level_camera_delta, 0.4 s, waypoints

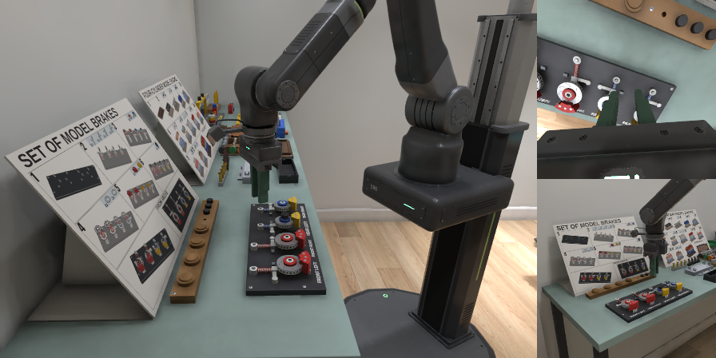R -19 319 686, 0 100 0, -44 0 90, 24. Base. Camera 405, 0 38 92, 100 0 0

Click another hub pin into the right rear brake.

R384499541500444500500 B500500500
